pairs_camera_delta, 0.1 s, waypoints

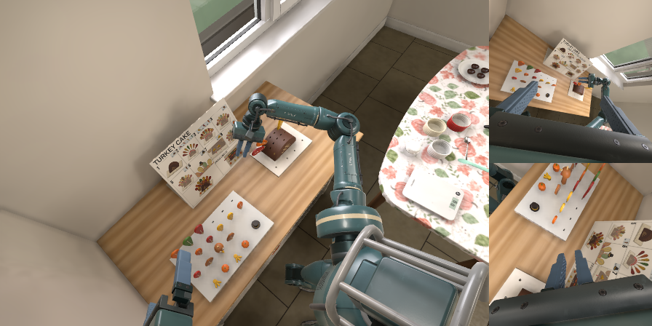R -12 -37 992, -27 76 59, -95 -13 -27, 17. L -126 202 429, -15 -35 93, 48 -84 -24, 110. Base. Camera 1114, -8 -47 -88

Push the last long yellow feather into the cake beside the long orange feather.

R: position x=-14 y=+18 z=-9 rotation rx=-0.4 ry=-7.3 rz=-4.4 | L: position x=+0 y=+0 z=+0 | base forward=+0 left=+0 turn_left=+0.0
